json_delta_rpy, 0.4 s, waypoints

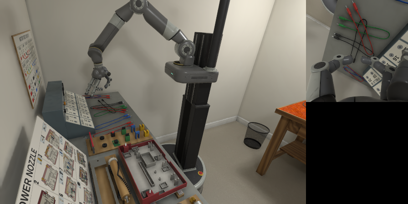R 601 -148 163, -12 -11 -99, 78 61 -16, 19, tips 0 -22 158, 30 124 157, 0 20 160, -30 124 157. Base. Camera 566 1036 609, -26 -87 -43, -96 26 6

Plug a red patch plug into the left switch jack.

{"arm": {"position": {"x": -19.1, "y": 7.6, "z": -0.6}, "rotation": {"roll": -6.8, "pitch": -0.4, "yaw": -23.6}, "thumb": {"thumb_x": 0.0, "thumb_y": -0.2, "thumb_z": 0.0}, "index": {"index_x": 0.0, "index_y": 0.1, "index_z": -0.1}, "middle": {"middle_x": 0.0, "middle_y": 0.3, "middle_z": 0.1}, "ring": {"ring_x": 0.0, "ring_y": 0.1, "ring_z": -0.1}}, "base": {"forward": 0.1, "left": 0.0, "turn_left": 0.0}}
